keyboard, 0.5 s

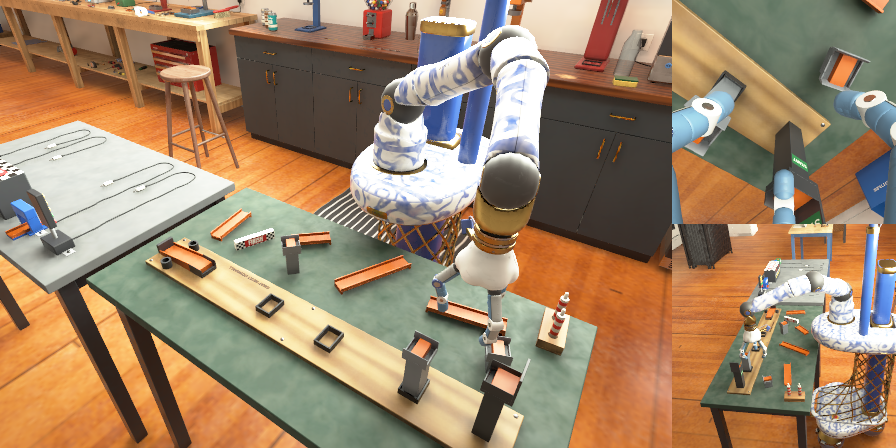R 229 521 489, 0 100 0, 91 0 -42, 83, tips 0 -50 147, 43 25 147, -43 25 147. Base. Camera 1495, 0 57 82, 100 0 0

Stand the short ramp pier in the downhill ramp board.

> d65 f55 w24 q9
